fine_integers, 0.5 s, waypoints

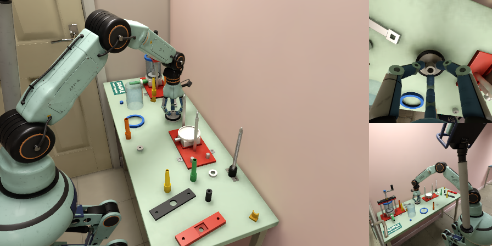R 500 264 39, 1 -1 -100, -26 -97 0, 27, tips 0 -22 147, 18 11 146, -19 11 147. Base. Camera 158 -691 741, 31 73 -60, 93 -36 3
49959,26440,3869,31099,-4089,107,2727,0,-2181,14689,1848,1104,14649,-1863,1089,14672,0,0,0

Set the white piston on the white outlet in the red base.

49924,26438,3403,31105,-4075,145,2151,0,-1581,14689,1448,804,14649,-1363,789,14672,15,0,0
